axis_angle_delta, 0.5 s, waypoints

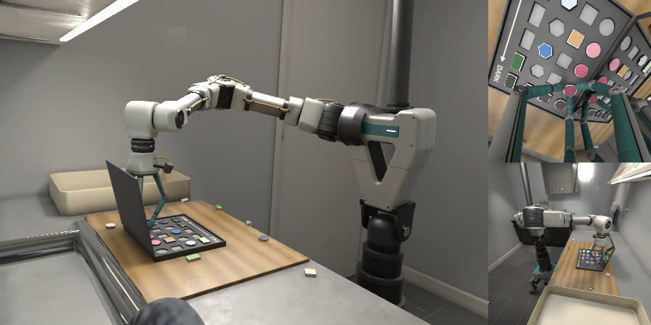R 661 -291 877, 0 0 -100, 100 -1 0, 21, tips 0 -16 199, 15 9 199, -15 9 199. Base. Camera 968 600 1228, -57 -80 -18, -82 57 4

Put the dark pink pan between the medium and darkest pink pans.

position: 0.0 0.0 -0.7; gripper: 2.5; thumb: 0.0 -0.1 0.0; index: 0.1 0.1 0.0; middle: -0.1 0.1 0.0
base: 0.0 0.0 0.0
